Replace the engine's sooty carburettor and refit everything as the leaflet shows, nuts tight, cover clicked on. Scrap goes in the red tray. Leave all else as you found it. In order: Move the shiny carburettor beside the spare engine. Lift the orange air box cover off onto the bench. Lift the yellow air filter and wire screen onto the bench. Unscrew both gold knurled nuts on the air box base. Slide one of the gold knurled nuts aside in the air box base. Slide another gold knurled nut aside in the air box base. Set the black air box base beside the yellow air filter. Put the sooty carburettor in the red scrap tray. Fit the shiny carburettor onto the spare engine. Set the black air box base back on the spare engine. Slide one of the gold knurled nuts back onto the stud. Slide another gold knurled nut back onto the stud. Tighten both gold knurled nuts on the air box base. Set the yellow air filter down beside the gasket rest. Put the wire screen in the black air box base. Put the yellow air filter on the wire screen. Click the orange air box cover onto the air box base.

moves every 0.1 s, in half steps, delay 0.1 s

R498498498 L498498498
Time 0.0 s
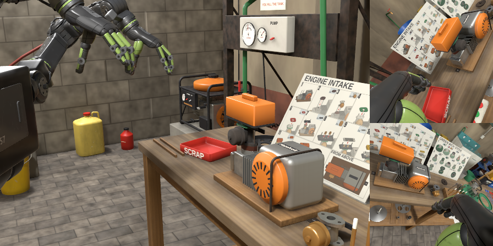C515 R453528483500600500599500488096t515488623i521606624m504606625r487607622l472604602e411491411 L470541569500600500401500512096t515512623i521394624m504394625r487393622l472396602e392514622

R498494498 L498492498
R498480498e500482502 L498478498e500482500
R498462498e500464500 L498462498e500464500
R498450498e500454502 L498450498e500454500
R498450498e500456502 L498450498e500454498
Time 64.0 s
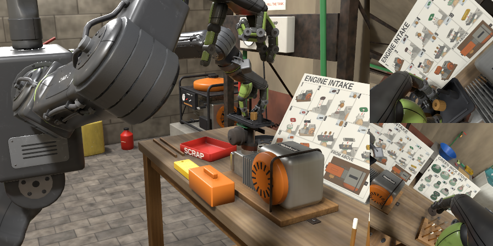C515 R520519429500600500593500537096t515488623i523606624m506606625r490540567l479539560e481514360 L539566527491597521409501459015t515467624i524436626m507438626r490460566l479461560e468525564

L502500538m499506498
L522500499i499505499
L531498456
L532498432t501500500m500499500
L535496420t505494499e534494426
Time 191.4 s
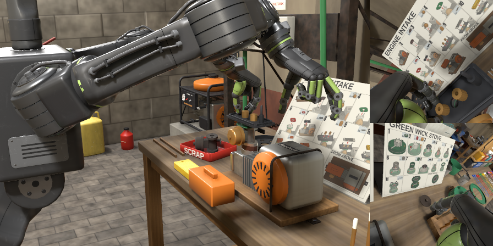C515 R562553466500600500585500448096t515491624i523602625m506603625r490541566l479539560e511505408 L537566536491598520409500459015t515469624i523439625m506439625r491459566l479461559e464523570

L518498433e531494446
L529498416
L529496418
L529496454
L522498493i500504499
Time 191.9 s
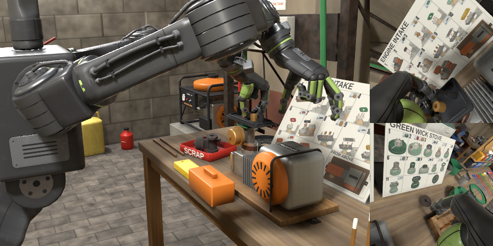C515 R562553466500600500585500448096t515491624i523602625m506603625r490541566l479539560e511505408 L542566522490597521409500459016t515468624i523436626m506437626r491459566l479461559e471522557

L500498536i500501500
L476498567
L465498584i500499500e466500570
L467500580e464498564
L479498545
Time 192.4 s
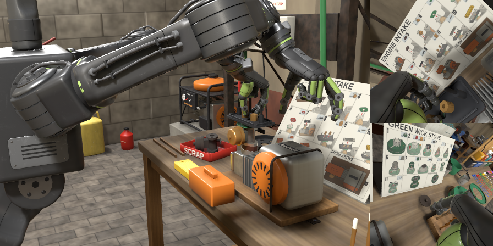C515 R562553466500600500585500448096t515491624i523602625m506603625r490541566l479539560e511505408 L541566531491597520409500459014t515468624i523439625m506439625r491459566l479461559e467523565

L493498520
L498498500
hold
hold
hold
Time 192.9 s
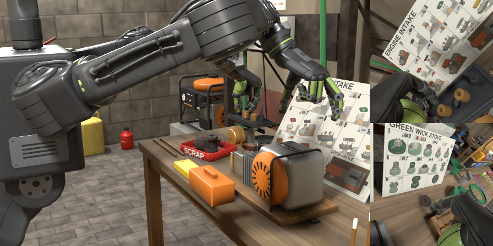C515 R563553466500600500585500448096t515491624i523602625m506603625r490541566l479539560e511505408 L538566537491597520409500459014t515468624i523439625m506439625r491459566l479461559e464522570

hold
hold
hold
L484498495
L475498485
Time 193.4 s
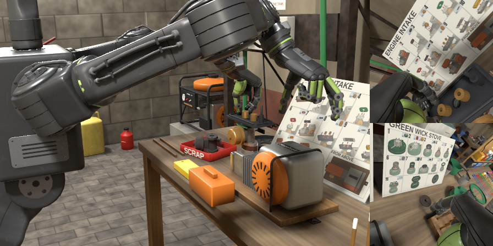C515 R562553466500600500585500448096t515491624i523602625m506603625r490541566l479539560e511505408 L538566537491597520409500459014t515468624i523438625m506439625r491459566l479461559e464522569

L492496461
L516496435
L527498419i500507499
L531502416e536498424
L533500450i501502500
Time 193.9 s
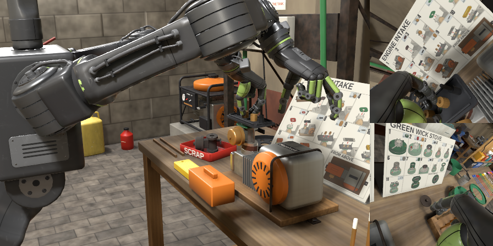C515 R562553467500600500585500448096t515491624i523602625m506603625r490541566l479539560e511505408 L540566525490597521409500458016t515467624i523435626m506438625r491459566l479461559e469522561

L525498489i500505498
L500498534i500500499
L476498567
L463500584t498499500
L463500582
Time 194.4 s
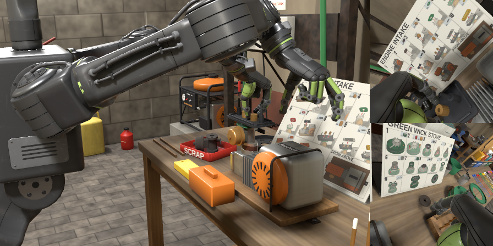C515 R562553465500600501585500448096t515491624i523603625m506603625r490541566l479539560e511505408 L542566528491597521409500459015t516469625i524439625m506439625r491459566l479461559e469522560

L465498542i500500501e476496539
L474498500
L496498458
L518496431
L527496415i499506498
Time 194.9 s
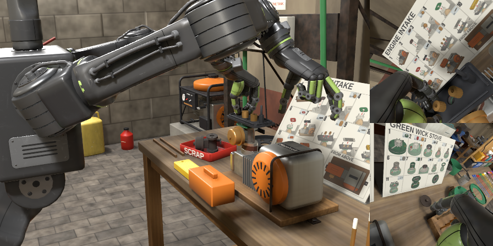C515 R562553467500600500585500448096t515491624i523602625m506603625r490541566l479539560e511505408 L537566532491597521409500459016t515468625i524435627m506438625r491459566l479461559e465522568

L529498416
L531498452i500503499
L523498491i500505499
L500500534i500501500e491498521
L476500567e475496557
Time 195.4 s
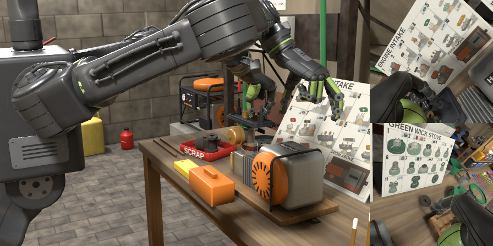C515 R562553466500600500585500448096t515491624i523602625m506603625r490541566l479539560e511505408 L545566521490597521409499459013t515468624i524440625m506439625r491459566l479461559e472523554

L459498582i500499500e464500574
L456498576e462502568
L469498542
hold
hold
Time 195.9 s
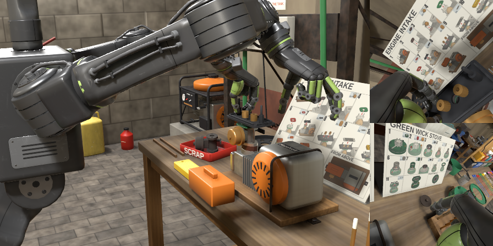C515 R562553467500600500585500448096t515491624i523602625m506603625r490541566l479539560e511505408 L536566537491598520409500459014t515468625i524439625m506439625r491459566l479461559e463522570

hold
hold
hold
L498498498500488500500t500507500i500493500m500493500
L500498492500474500500i500491500
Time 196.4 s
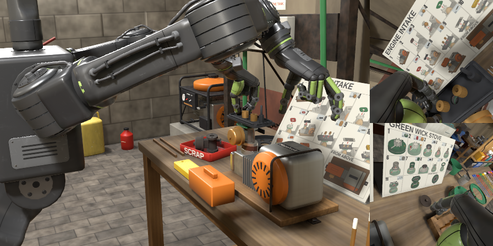C515 R562553466500600500585500448096t515491624i523602625m506603625r490541566l479539560e511505408 L537566536490597520409500458014t515468625i524438625m506439625r491459566l479461559e463522570

L505500488500466500500i500494500
L505502488500464500500
L503500490500468500500i500501500
L500498494500476498500
L498498498500486498500
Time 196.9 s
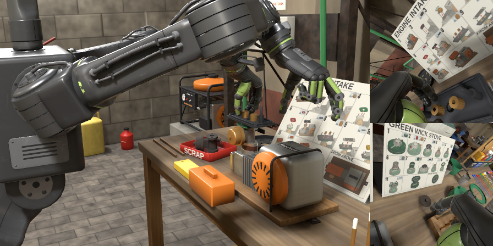C515 R563553466500600500585500448096t515491624i523602625m506603625r490541566l479539560e511505408 L538566533484597516426499433028t515475624i524431625m506432625r491459566l479461559e469522560

hold
hold
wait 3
Lt500494500i500505500m500504500
hold
Li500505500m500504500
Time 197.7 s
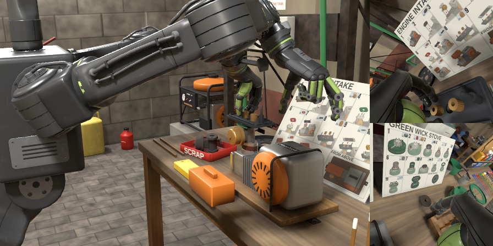C515 R562553466500600500585500448096t515491624i523602625m506603625r490541566l479539560e511505408 L538566533484597516428500430023t515472625i524434625m506434625r491459566l479461559e470523559

Lt500495500i500505500m500505500
Lt500496500i500505500
Lt500495500i500505500m500505500
Lt500500499i500500499m500505500
Li500500499m500505500
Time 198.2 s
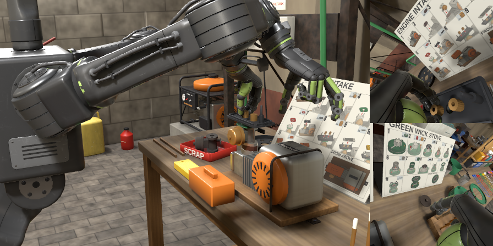C515 R562553466500600500585500448096t515491624i523602625m506603625r490541566l479539560e511505408 L538566533484598516428500430012t515467625i524439626m506440625r491459566l479461559e470523559

Lt501489497i499506498m500503498l500500499
Lt502480494i498511497m500506496r499500497l500500497
L496498500500508500500t502485496i499508498m500504497
L498500500500524500500t502485495i499509498m500506497r500500497
L498500500500534500500t503483494i498510497m499507497r500500497l501499498
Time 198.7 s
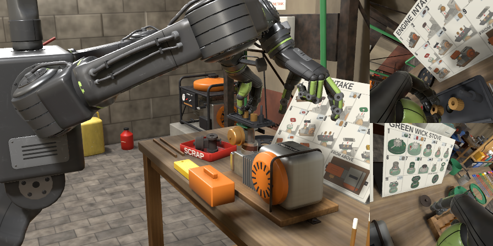C515 R562553466500600500585500448096t515491624i523602625m506603625r490541566l479539560e511505408 L538566533485597517425500434009t514465624i524440625m506441625r490460563l479461557e470523559

L498500500500536500500t503480492i498511496m499508496l501499498e484498529
L498500500500536500500t502477491i497512495m499509495r500500497l501499498
L498498502500536500500t502475490i497513495m500510495r500499497l500500498
L498498500500538500500t502474489i497514495l500500498
L498500500500538500500r500499497l500500498
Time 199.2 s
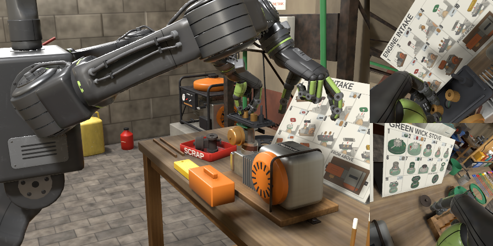C515 R562553466500600500585500448096t515491624i523602625m506603625r490541566l479539560e511505408 L538566533492597521407500463007t517464624i524441625m505443624r490459559l479460554e465523567

L498500500500536500500t500475489l500499498
L498500500500536500500
L498500498500538500500t498475490i497515494m500508496r499499499e483504525
L498500498500538500500
L498500498500536500500
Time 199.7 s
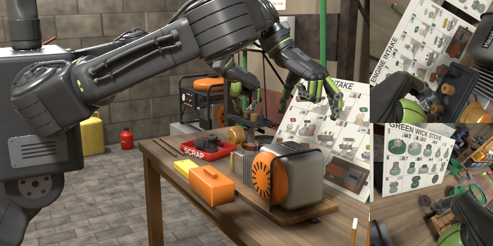C515 R562553466500600500585500448096t515491624i523602625m506603625r490541566l479539560e511505408 L538566533499597523400500497007t518463624i524440626m506444624r490458556l479459551e460524575

L498500498500536500500t497476490r500499499l500499499
L498500498500530500500
Lt496476489
hold
hold
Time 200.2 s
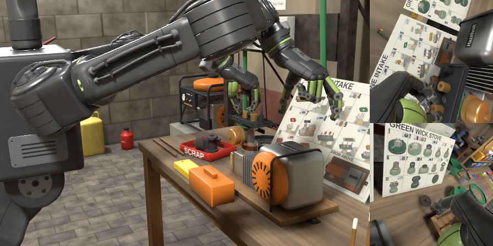C515 R562553466500600500585500448096t515491624i523602625m506603625r490541566l479539560e511505408 L538566533505597522402500520007t518463624i524440626m505444624r490457556l478458550e457526580

Lt497488496i499508497m500504498
L498498496t500500501i500501500m500501500
L498498496500502502500t500502500i500498500m500498500
Lt500504500i500496500m500496500
Lt498509499i500491499m500489500r500501502l500501501
L498498498500498500500t497510499i500493499m501488500r500502506l501502505
L498498500500484498500t497507500i500496500r500501504l500502504
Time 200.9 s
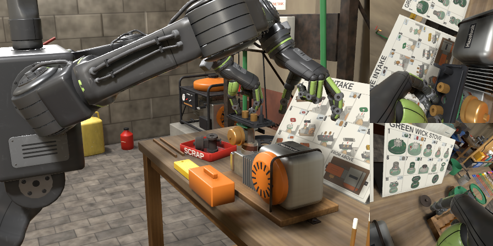C515 R562553466500600500585500448096t515491624i523602625m506603625r490541566l479539560e511505408 L538566533504597522402499521021t518471624i524433625m505436625r490458557l478459551e457526579

L498498502500468498500t498502500m501497500r500502504l501502506
L500498500500452500500m500501501r500501505e524484467
L502498500500440500500l501500504
L502498500500434500500r500499503l500500502
L500496500500434498500r500500502
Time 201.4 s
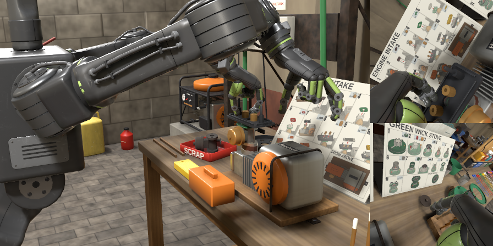C515 R562553466500600500585500448096t515491624i523602625m506603625r490541566l479539560e511505408 L538567533495598521402499480029t516475624i524431626m506432626r490460565l479461559e461523573

L500498502502438498500
L500498502502442500500r500500501
L498498502500454500500e523494455
L498498502500468500500
L498496502500484500500
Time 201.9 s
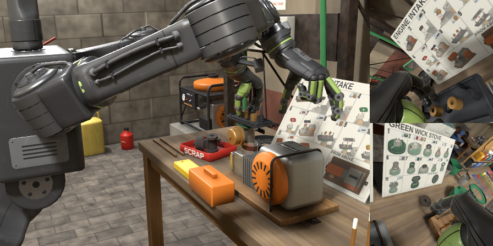C515 R563553466500600500585500448096t515491624i523602625m506603625r490541566l479539560e511505408 L538567533485597517425500434028t516475624i524431626m506432626r490460566l478461559e469522560

L496498502500496500500
hold
hold
hold
L498498500
Lt499497501i500506500m500505500
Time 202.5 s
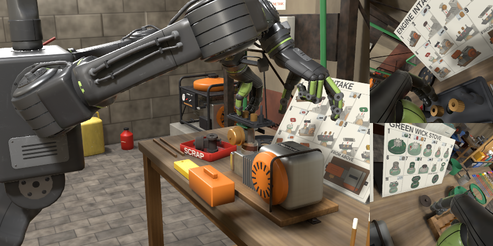C515 R562553466500600500585500448096t515491624i523602625m506603625r490541566l479539560e511505408 L538567533484597516428500430028t516475624i524431626m506432626r490460566l478461559e470522558

hold
Lt500496501i500506500m500506500
Lt500494500i500506500m500506500
Lt500494500i500506500m500506500
Lt500494500i500506500m500506500
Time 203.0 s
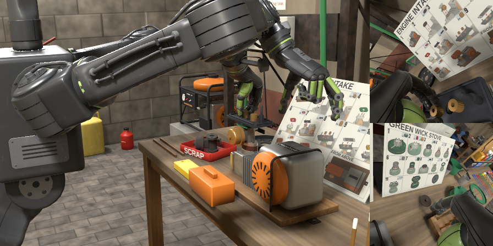C515 R562553466500600500585500448096t515491624i523602625m506603625r490541566l479539560e511505408 L538567533484597516428500431017t515470625i524438626m506439626r490460566l478461559e470522558

hold
Lt501489496i499505498m500505497r500500499
Lt502479492i498510496m500509495r500500497l501499498
Lt503474489i497512494m499511493
L496498500500508500500t503474489i497513495m499511494r500500497l501499497
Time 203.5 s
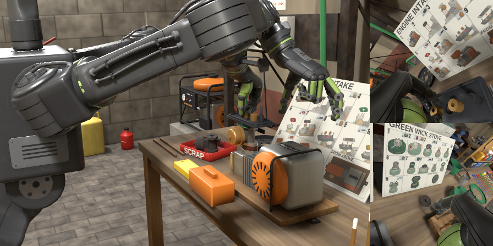C515 R562553466500600500585500448096t515491624i523602625m506603625r490541566l479539560e511505408 L538567533484597516428500431008t515466624i524443626m506443625r490460564l479461558e470522558

L496498500500522500500m499511494r500500497
L496496500500532500500r500500497l500500498
L496496500500536500500i497514494r500500497l500500498
L498498500500538500500
L498498500500538500500t499476490r500499497l500499498
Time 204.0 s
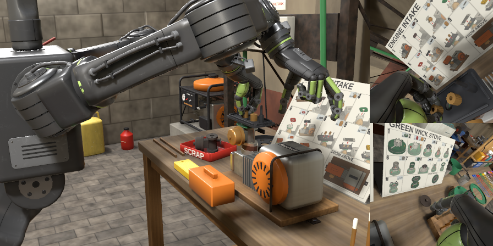C515 R562553466500600500585500448096t515491624i523602625m506603625r490541566l479539560e511505408 L538567533488597520413500450007t518465624i524441626m505444625r490460560l479460555e467522564

L498498498500532500500
L498498498498520500500
L498498498498514500500t496476490i497516494r500499498l500499498
L498498498500514500500
L498498498500514500500
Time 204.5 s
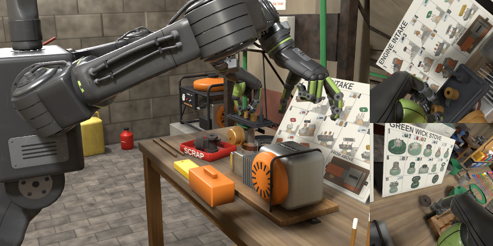C515 R562553466500600500585500448096t515491624i523602625m506603625r490541566l479539560e511505408 L538567533493597521404500471007t519465624i524441626m505445624r490459557l478458552e464523570

L498498500500496500500t495476490m501509496r499499499
hold
Lt494476489
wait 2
L498498498t495484494i498510496m499506497
L498496498t499496499i499502499m500501499
